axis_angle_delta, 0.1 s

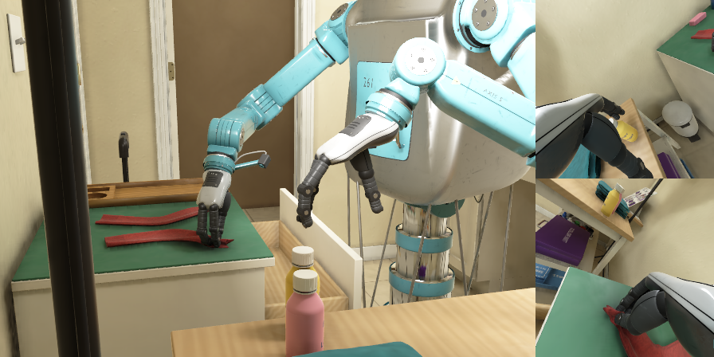R 480 -45 814, 0 0 -100, 66 75 0, 0, tips 14 39 123, 20 52 125, 4 52 123. L 407 311 963, 0 0 -100, -100 0 0, 96, tips 15 12 123, 21 -106 124, 4 -106 125. Base. Camera 797 955 1185, -39 -89 -23, -92 40 -1

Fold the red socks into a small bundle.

right position: 0.0 -0.1 -0.2; rotation: -0.72 0.69 0.03 0.3; thumb: 0.3 1.0 -0.4; index: 0.1 -0.9 -0.3; middle: 0.1 0.0 0.1
left position: 0.0 0.0 0.0
